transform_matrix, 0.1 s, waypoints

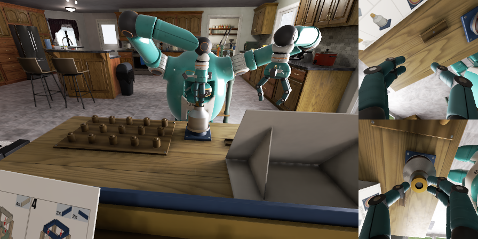R 342 -17 168, 1 -1 -100, -100 -10 -1, 36, tips 0 -27 145, 12 27 146, -12 26 147. L 421 265 205, 1 0 -100, -65 -76 0, 52, tips 0 35 146, 12 -34 147, -12 -34 147. Base. Camera 1097 -114 423, -91 0 -42, 0 100 0
right matrix: 0.097 -0.995 0.006 0.342 -0.995 -0.097 -0.005 -0.017 0.006 -0.006 -1.000 0.168; gripper: 0.036; thumb: 0.000 -0.027 0.145; index: 0.012 0.027 0.146; middle: -0.012 0.026 0.147
left matrix: 0.758 -0.653 0.006 0.421 -0.653 -0.758 -0.004 0.265 0.007 -0.001 -1.000 0.205; gripper: 0.052; thumb: 0.000 0.035 0.146; index: 0.012 -0.034 0.147; middle: -0.012 -0.034 0.147
base: 0.000 0.000 0.000

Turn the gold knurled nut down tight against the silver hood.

right matrix: 0.357 -0.934 0.003 0.343 -0.934 -0.357 -0.007 -0.018 0.008 0.000 -1.000 0.168; index: 0.012 0.027 0.147
left matrix: 0.756 -0.654 0.009 0.421 -0.654 -0.756 -0.005 0.265 0.010 -0.002 -1.000 0.205; gripper: 0.053; thumb: 0.000 0.036 0.146; index: 0.012 -0.035 0.147
